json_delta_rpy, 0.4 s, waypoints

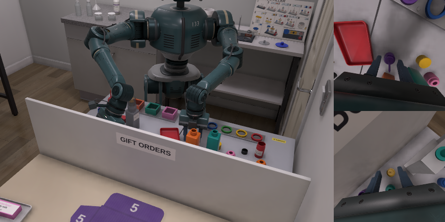R 638 -372 89, 26 -44 -86, -86 -51 0, 45. L 577 -15 37, 0 0 -100, 33 94 0, 45. Base. Camera 1495 -242 795, -82 11 -56, 11 99 3

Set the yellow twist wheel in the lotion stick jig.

{"right": {"position": {"x": 0.2, "y": 0.0, "z": 0.5}}, "left": {"position": {"x": 0.0, "y": 0.0, "z": -16.0}, "rotation": {"roll": 0.4, "pitch": -0.1, "yaw": 0.5}}, "base": {"forward": 0.0, "left": 0.1, "turn_left": 0.0}}
